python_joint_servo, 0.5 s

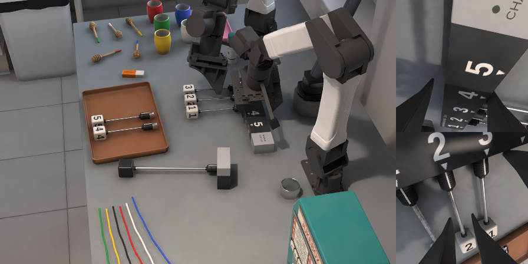R joints 44 -7 131 32 88 51, 241 -63 47, 26 31 -91, 7 94 34, 25. L joints 66 -4 131 31 77 -26, 160 30 26, -5 -42 -91, 100 -8 -2, 70. Camera 532 1309 1115, -13 -74 -66, -98 18 -2
right.servo_j([0.776, -0.130, 2.293, 0.564, 1.527, 0.898])
right.gripper.move(0.025)
left.servo_j([1.151, -0.068, 2.289, 0.541, 1.350, -0.455])
left.gripper.move(0.070)

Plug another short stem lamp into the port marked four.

right.servo_j([0.672, 0.065, 1.949, 0.709, 1.487, 0.780])
right.gripper.move(0.031)
left.servo_j([1.059, -0.223, 2.419, 0.589, 1.320, -0.531])
